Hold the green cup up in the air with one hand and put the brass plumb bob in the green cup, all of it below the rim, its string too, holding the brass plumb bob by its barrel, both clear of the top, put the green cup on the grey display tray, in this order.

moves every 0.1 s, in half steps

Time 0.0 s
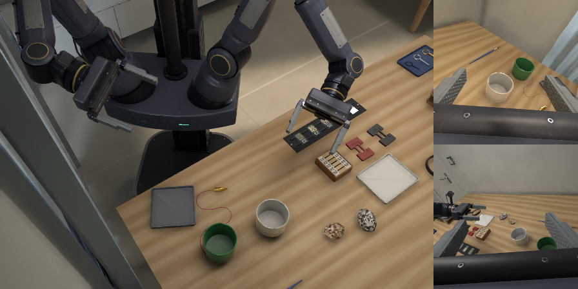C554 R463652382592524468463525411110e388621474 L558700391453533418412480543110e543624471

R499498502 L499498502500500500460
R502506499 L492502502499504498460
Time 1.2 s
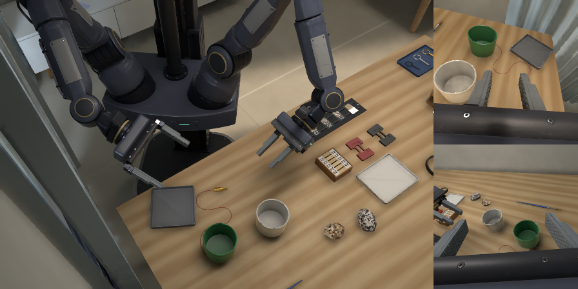C554 R477691367583539460452512413110e398626452 L530720390428550452440491580038e550628463

R526592469498502515500 L436548502502534485500
R526592469498502515500 L434548503502534485500
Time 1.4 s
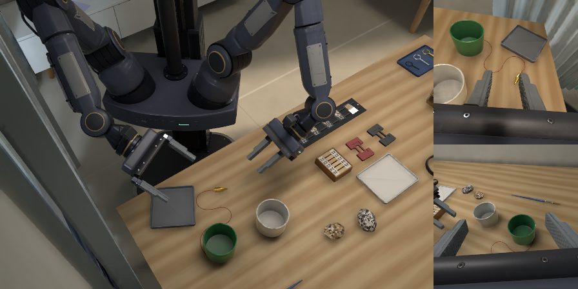C554 R480701364580543459451509413110e401629445 L523726390426554461450493586038e552630459

R527588471498502515500e544534443 L438548502500534485500
R524590470501502516500 L437548504500534485500
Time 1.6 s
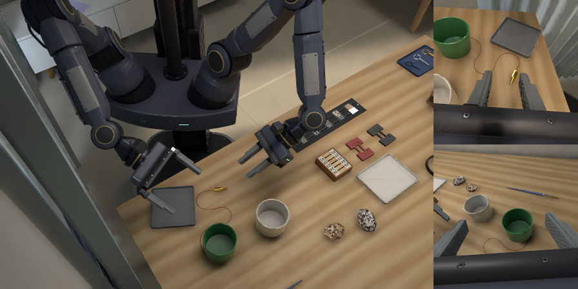C554 R483711361578547459450506413110e405633439 L516731391424558471461496592038e553632455

R526590469501500516500 L438550504500534485500
R523588470501498516500 L440548503498532486500
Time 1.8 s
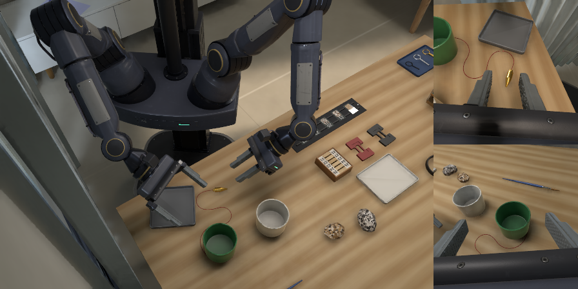C554 R485721357575552459450504413110e410637433 L510736391424562480472497596038e554635449

R522582475500498515500 L444546502498532486500
R517564480501500512500 L456536505499524490500
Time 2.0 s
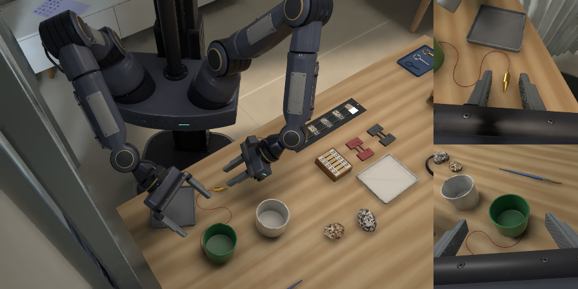C554 R488729354572556460451501413110e414642429 L505741391425565488483499599038e554637444

R511544486500500508500 L470524503498516494500
R504524493 L482512503499510496500
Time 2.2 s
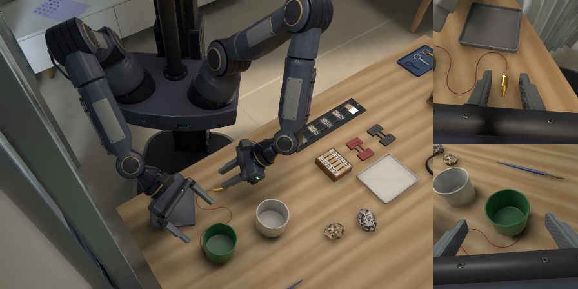C554 R489733353571558460451500413110e417645426 L502743391426566491488500599038e554639441

R499508498
hold
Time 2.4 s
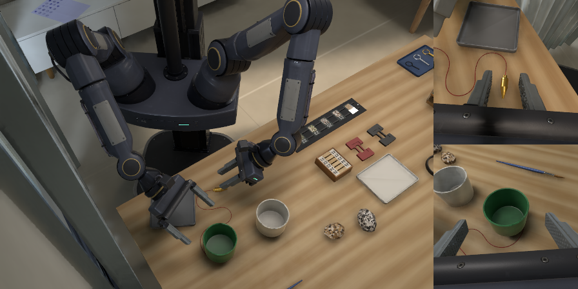C554 R489734352571558460451500413110e417646425 L502743391426567492489500599038e554639440

R499498502
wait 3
R497496503 L497496503
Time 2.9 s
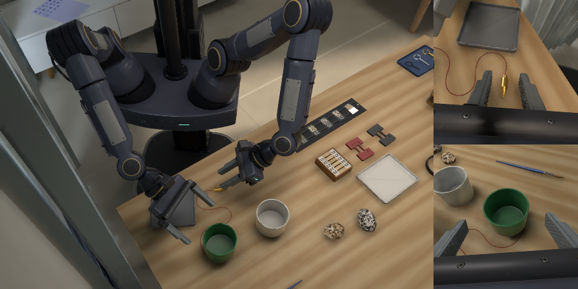C554 R489734352571558460451500413110e417646425 L502743391426567492489500599038e554639440

hold
hold
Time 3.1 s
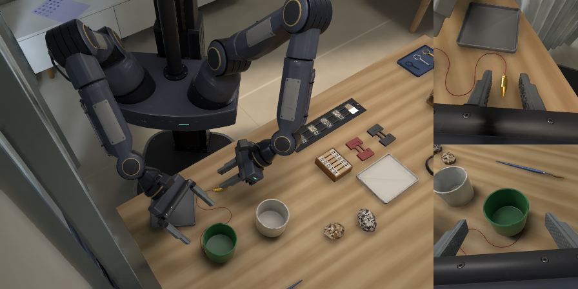C554 R489733353571558460451500413110e417646425 L501743391426567492489500599038e553639440

hold
R508508498501500502500 L497506503
R519520492 L494514502
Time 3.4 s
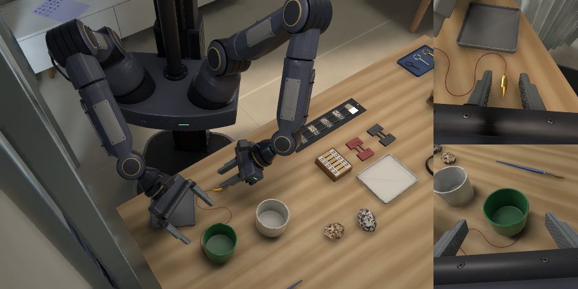C554 R489734352571559460451500413110e418646425 L501744391426567492489500599038e554639440

R533536484 L492526500
R539546478 L490532501
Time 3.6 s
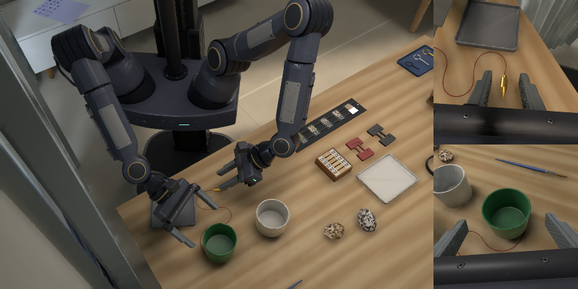C554 R492737351570559460451500413110e420649423 L501746391426567492489500599038e554641438

R545552476 L490534501
R543548477 L492530500
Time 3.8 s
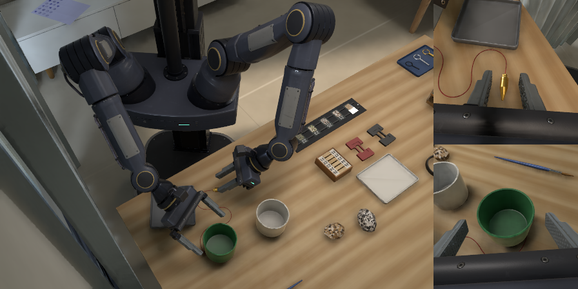C554 R497743348570559460451500413110e424655420 L500750391426567492489500599038e555644435

R537540483 L490528501
R525530486 L488526501e514524485
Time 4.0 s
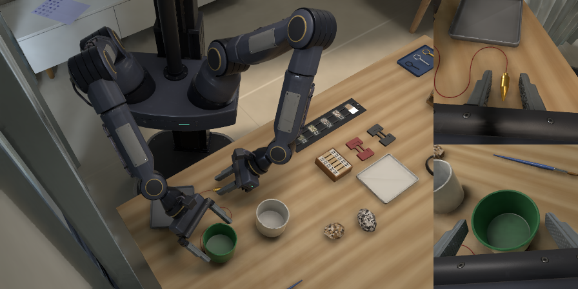C554 R501748346570559460451500413110e427660417 L499753391426567492489500599038e556646433

R517518493 L490520501
R507508496 L494512502
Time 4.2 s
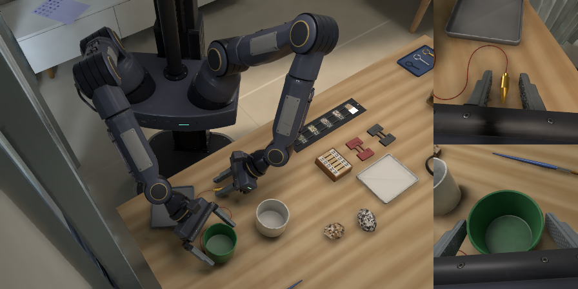C554 R503750344570559460451500413110e429663416 L498755391426567492489500599038e558648432

R502502499
L497500503
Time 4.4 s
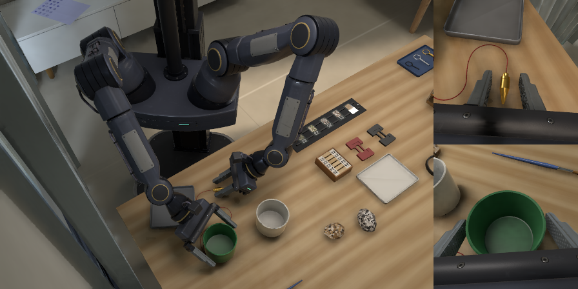C554 R504751344570559460451500413110e430663416 L498756391426567492489500599038e558649432

hold
R499498502500500500492 L498500501499500498492
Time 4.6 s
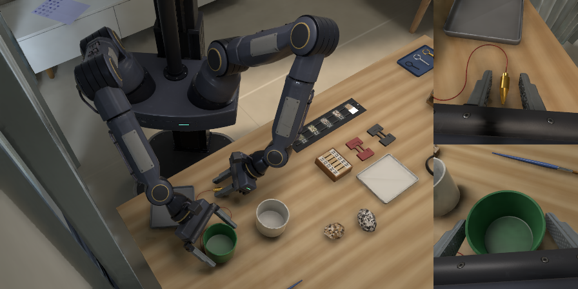C554 R504751344570559460451500413110e430664416 L498756391426567492489500599038e558649432

hold
L499498502
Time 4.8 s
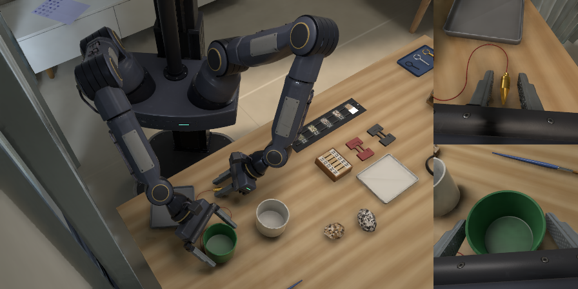C554 R504751344570559460451500413110e430663416 L498756391427567492489500599030e558649431

L499498502500500500492
L499498502500500500492
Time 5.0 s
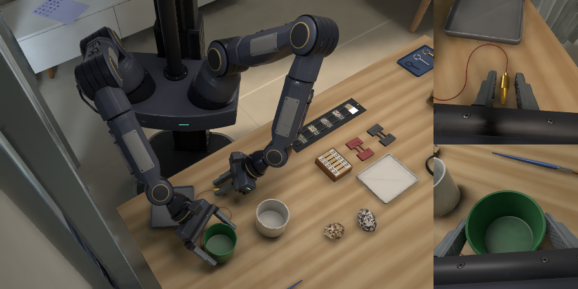C554 R504751344570559460451500413102e430663416 L498756391427567492489500599022e558649431

R499498502500500500492 L499498502500500500492
L499498502498500501492
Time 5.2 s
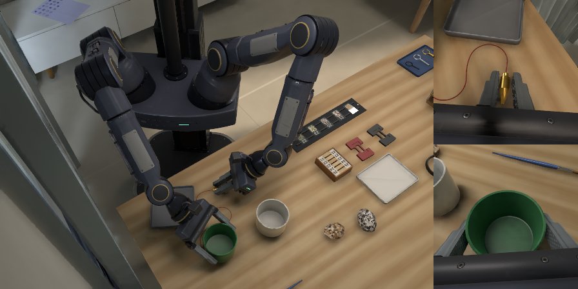C554 R504751344570559460451500413094e430663416 L498756391427567492489500599014e558649431

R499498502500500500492 L498498501498500501492
L498498501500500500494
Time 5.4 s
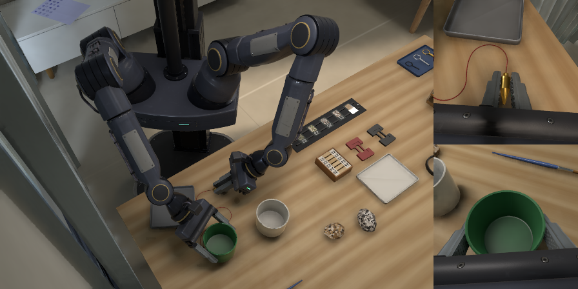C554 R504751344570559460451500413088e430663416 L498756391426567491489500599013e558649432

R499498502500500500492
L499498502500500500495
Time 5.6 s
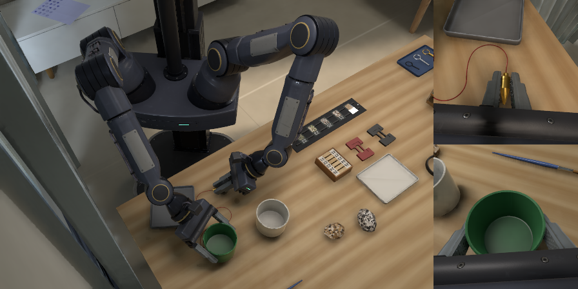C554 R504751344570559461451500413088e430663416 L497756391426567491489500599013e558649431

hold
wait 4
R498486501 L499484502
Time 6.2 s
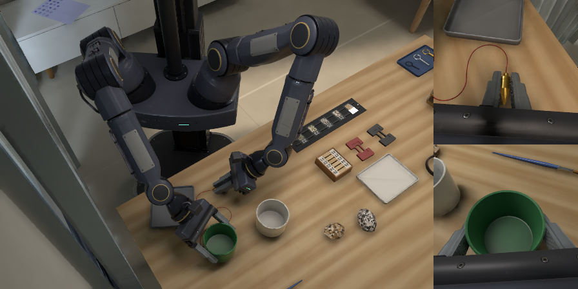C554 R504751344570559461451500413088e430663416 L497756391426567491489500599013e558649432

R496472501499500498500 L501466502500498500500
R495456504498498499500 L498438501500496500500
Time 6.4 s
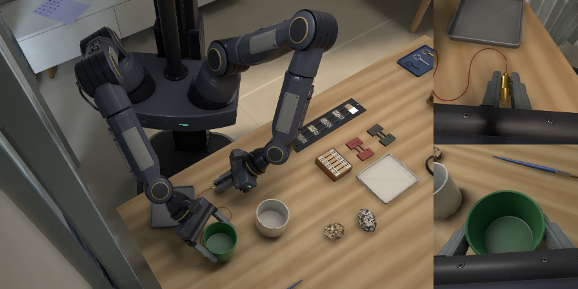C554 R504747344571559460451500413088e430662417 L498752391426567491487500599013e557646433

R492450507 L496416501500494500500
R486456510499494498500 L496400499501488502500
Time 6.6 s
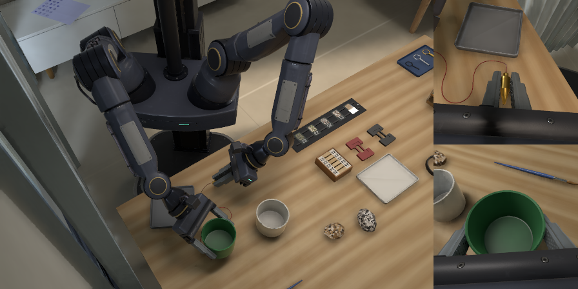C554 R503742345571559461452500412088e429659419 L497742391427567489485500599013e554640439

R481470514499492498500 L495392497499482502500
R475486516500492500500 L491390497499478502500
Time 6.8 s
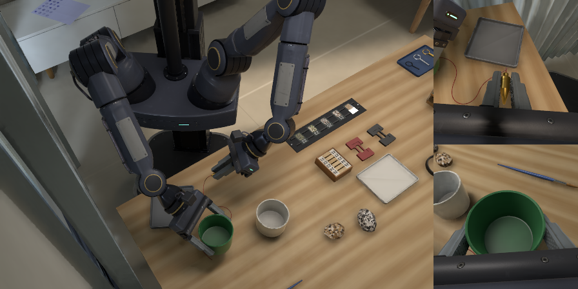C554 R501740346572558463455500411088e428656420 L497732390427567483478500597013e550634447

R476490518500490500500 L491386497499476502500
R474494518500490500500e488492501 L491386497499474504500
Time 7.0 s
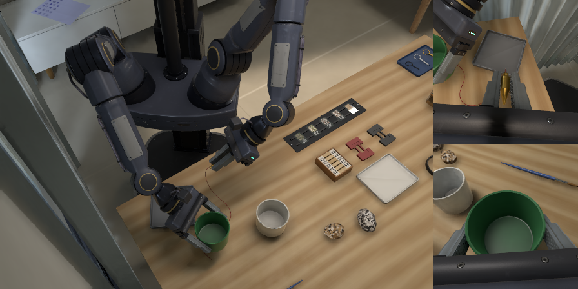C554 R498739348574558466458500409088e426655420 L496720390429566477469500595013e546628457

R472496519500490500500e486492502 L490384495499472504500
R472496519500490500500e484494501 L491386497499474504500
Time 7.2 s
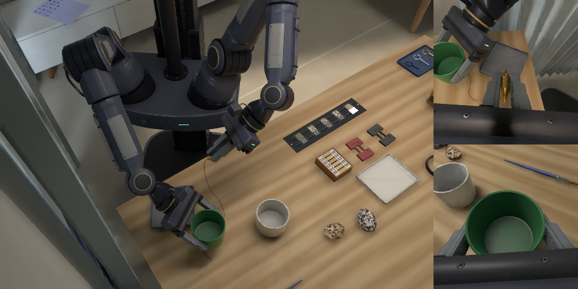C554 R496739349575558468461500408088e425654421 L495708389430565470460500592013e541624467

R472496519500488500500e481494499 L491384497497474503500
R474496518500488500500e484494501 L493384496497474503500
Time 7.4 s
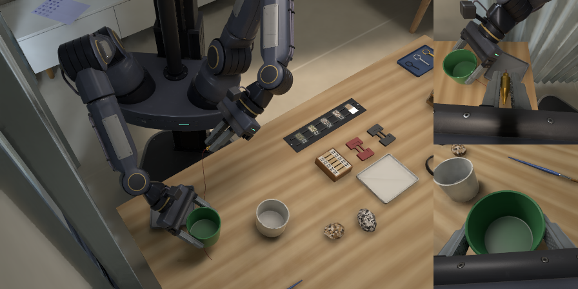C554 R493739351576558472465500406088e422653421 L495696388433564462451500587013e537621477

R476496518500490500500 L493388496497478505500
R478496517500492500500 L493388498499480504500
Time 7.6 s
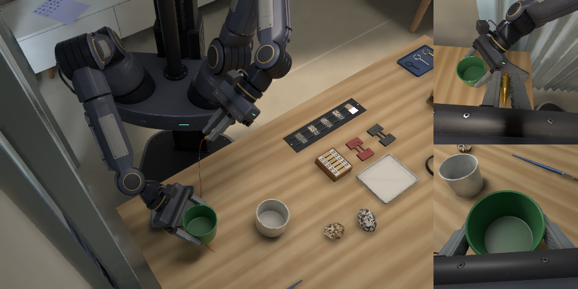C554 R491739353577559474468500405088e421652421 L494685388435563457445500583013e534621485

R477496515500492500500 L493386498499482502500
R479496514500492500500 L495384497497486503500
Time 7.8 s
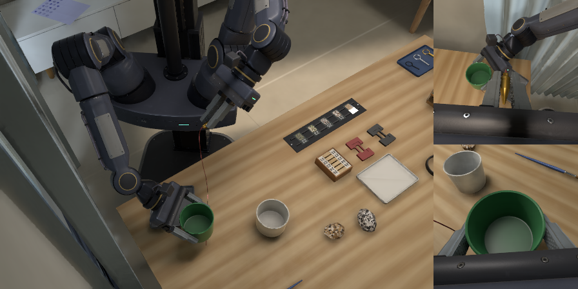C554 R489739354577559476471500404088e419652421 L494673388438562453440500580013e532621491

R481496512499492498500 L496388499497490503500
R484496511499494498500 L496386499497492503500
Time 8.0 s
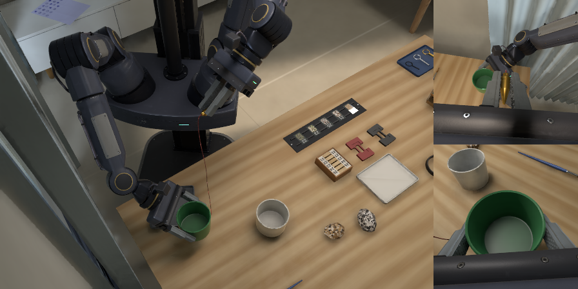C554 R487738355578558478473500404088e418651421 L494662387439561450437500578013e530621494

R487498512500494500500 L496386501497496503500
R489496514500494500500 L498386501497498503500
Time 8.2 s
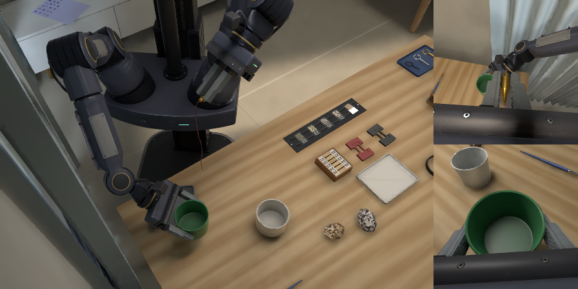C554 R486738356579558480475500403088e417651421 L493650387439560449436500577013e530621496

R491496517500494500500 L499388502
R499496532500490500500 L499398502499500502500
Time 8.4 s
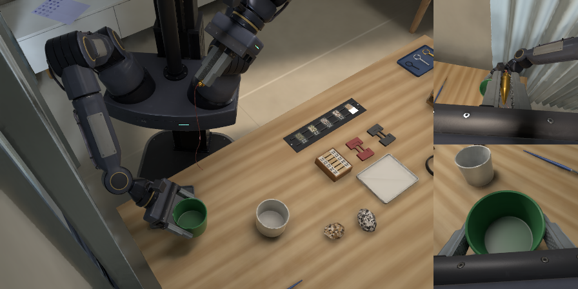C554 R485738358579558482477500403088e416651422 L493639387439559448436500577013e530621495

R509498552500486500500 L499410502
R519498572500484500500 L498436501499500502500
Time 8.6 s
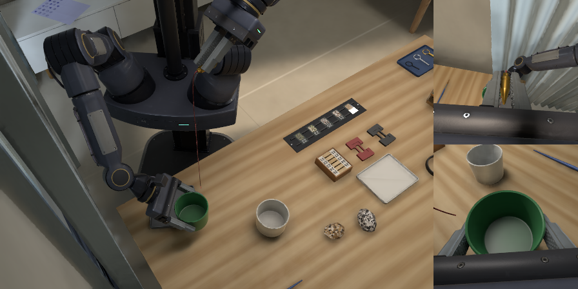C554 R486738364580558486483500402088e415649422 L493630387438559448436500577013e531621493

R525498584500482500500 L499458502
R529498590500480500500 L499480502
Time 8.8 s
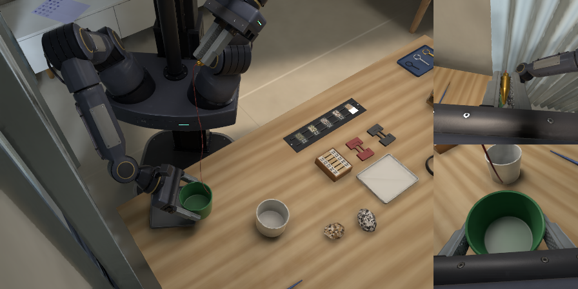C554 R489738372581558491489500401088e415647424 L493627387438558448436500577013e531621491

R527498584500480500500
R519498563500486500500e508488512
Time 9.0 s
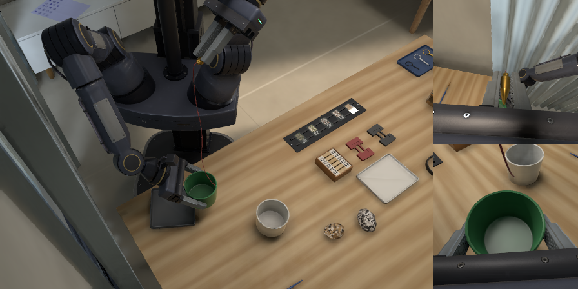C554 R492738381581558496495500400088e415645426 L493627387438558448436500577013e532621491

R509498539500492500500 Le494498500
R504500522
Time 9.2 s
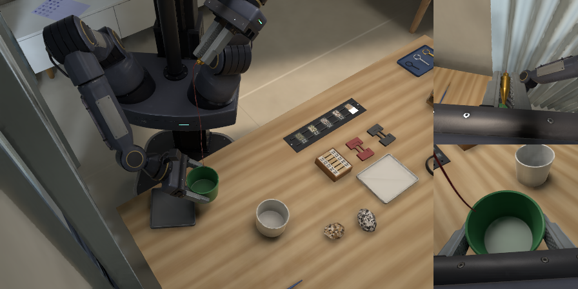C554 R493738384581558498498500400088e416644427 L494627387438558448436500577013e531621491

R500498508500498500500
hold
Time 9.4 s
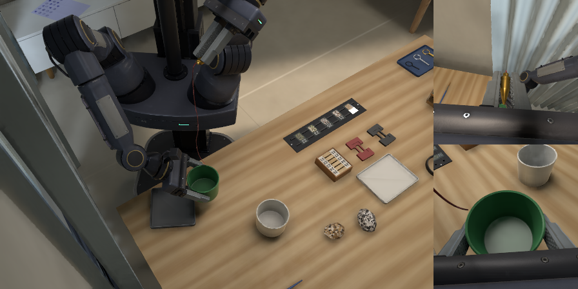C554 R493738384581558498498500400088e416644427 L493627387438558448436500577013e531621491

hold
hold
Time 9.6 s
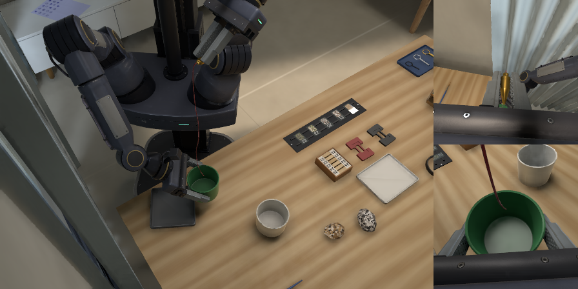C554 R493738384581558498498500400088e416644427 L493627387438558448436500577013e531621491

hold
hold
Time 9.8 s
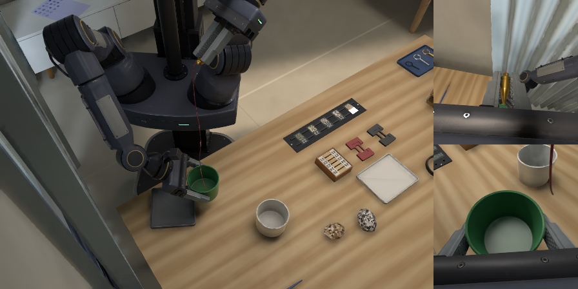C554 R493738384581558498498500400088e416644427 L493627387438558448436500577013e531621491

hold
hold
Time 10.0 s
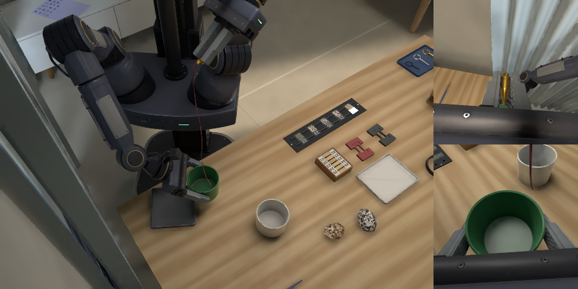C554 R493738384581558498498500400088e416644427 L493627387438558448436500577013e531621491

hold
hold
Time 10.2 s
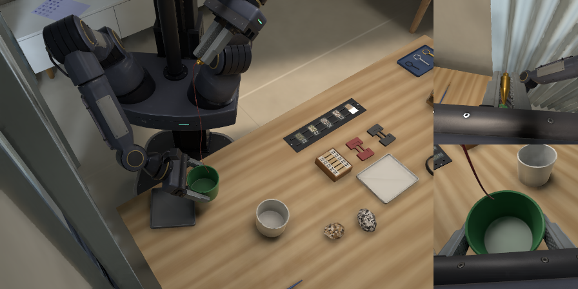C554 R493738384581558498498500400088e416644427 L493627387438558448436500577013e531621491

hold
hold
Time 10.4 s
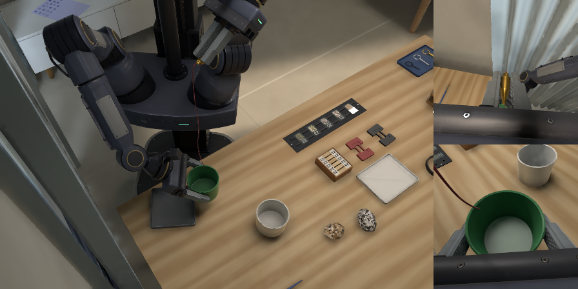C554 R493738384581558498498500400088e416644427 L493627387438558448436500577013e531621491

hold
hold
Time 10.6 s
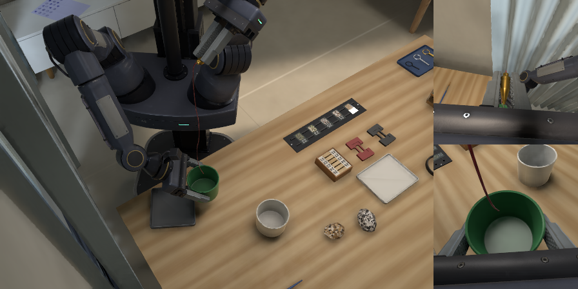C554 R493738384581558498498500400088e416644427 L493627387438558448436500577013e531621491

hold
hold
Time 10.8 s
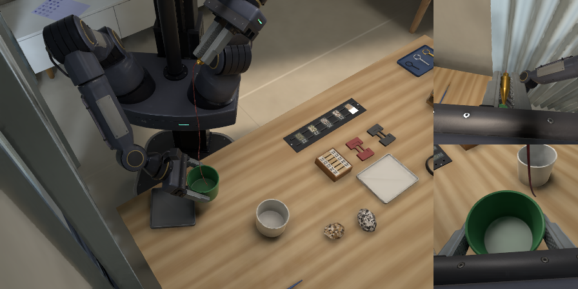C554 R493738384581558498498500400088e416644427 L493627387438558448436500577013e531621491

hold
hold
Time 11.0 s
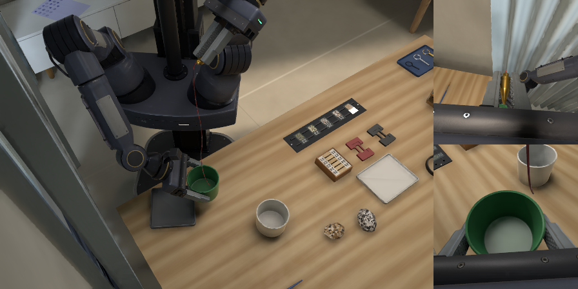C554 R493738384581558498498500400088e416644427 L493627387438558448436500577013e531621491

hold
hold
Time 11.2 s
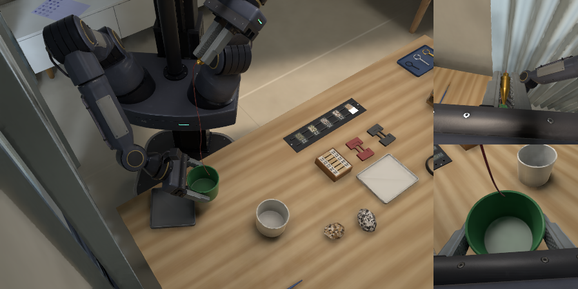C554 R493738384581558498498500400088e416644427 L493627387438558448436500577013e531621491

hold
hold
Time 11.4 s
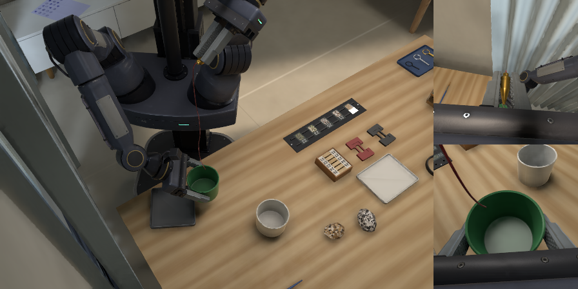C554 R493738384581558498498500400088e416644427 L493627387438558448436500577013e531621491

hold
hold
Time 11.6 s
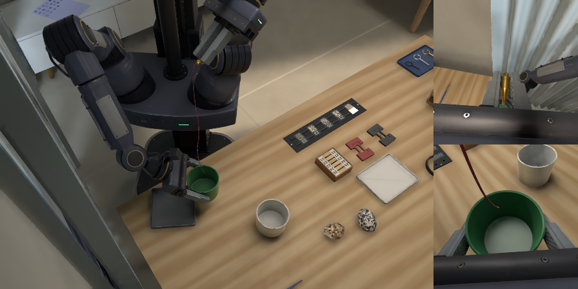C554 R493738384581558498498500400088e416644427 L493627387438558448436500577013e531621491

hold
hold
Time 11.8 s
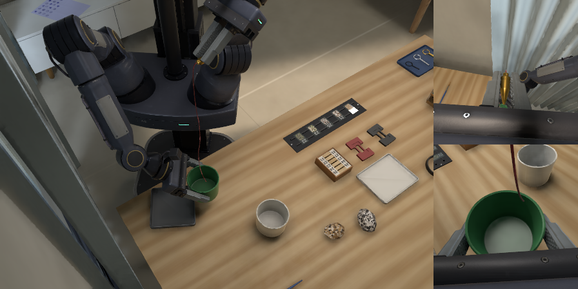C554 R493738384581558498498500400088e416644427 L493627387438558448436500577013e531621491

hold
hold
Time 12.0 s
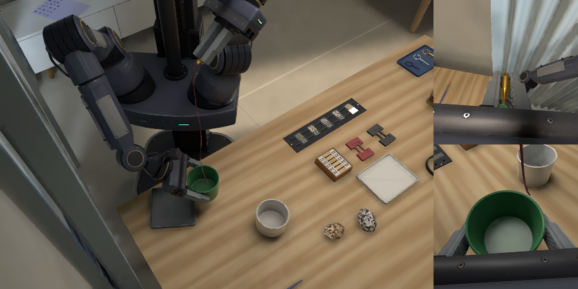C554 R493738384581558498498500400088e416644427 L493627387438558448436500577013e531621491

hold
hold
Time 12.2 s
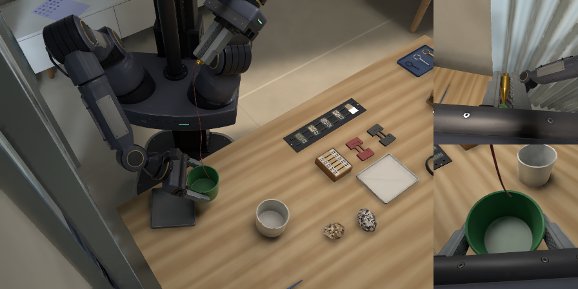C554 R493738384581558498498500400088e416644427 L493627387438558448436500577013e531621491

hold
hold
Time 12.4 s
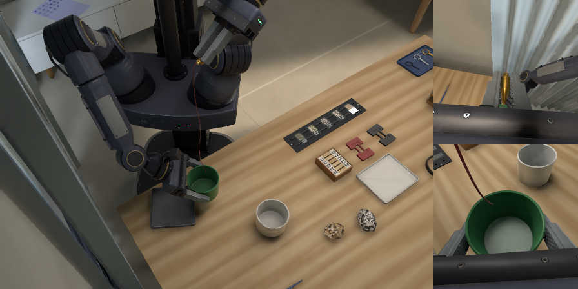C554 R493738384581558498498500400088e416644427 L493627387438558448436500577013e531621491

hold
hold
